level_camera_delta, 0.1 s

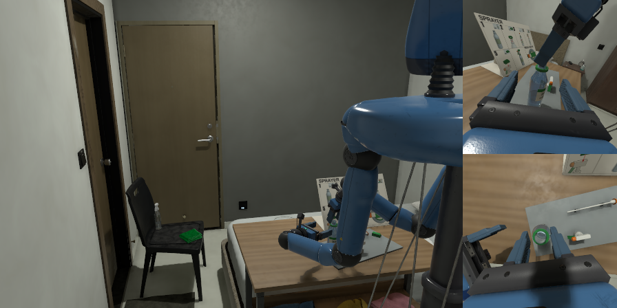R 475 737 1454, -14 93 35, 93 0 37, 42. L 406 764 1411, 82 7 57, 57 0 -82, 85. Base. Camera 1735, -1 27 96, 100 2 0

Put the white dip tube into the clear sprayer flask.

R509475505498504502500 L504499499500501500500
